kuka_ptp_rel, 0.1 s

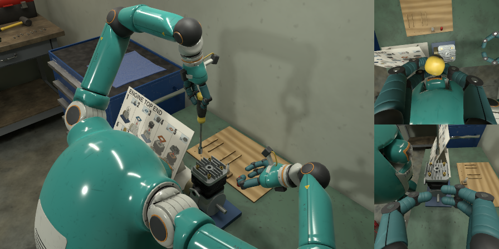R joints 3 97 25 122 -28 68 -156, 319 -217 287, -7 83 -56, 100 7 -1, 16, tips 0 -17 129, 12 16 130, -12 16 131. L joints 158 45 -80 97 -48 95 -10, 310 -25 455, 21 0 -98, -15 -99 -3, 19, tips 0 19 145, 12 -23 147, -12 -12 144. Torso joints 446. Base. Camera -285 -659 1017, 52 61 -60, 76 -65 0

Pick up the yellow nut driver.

R: PTP_REL {A1 -0.05, A2 -0.07, A3 0.04, A4 0.05, A5 -0.06, A6 0.01, A7 0.04}
R: GRIP(15.7)
L: PTP_REL {A1 0.48, A2 -0.85, A3 0.75, A4 0.42, A5 0.55, A6 -0.22, A7 1.62}
L: GRIP(4.4)
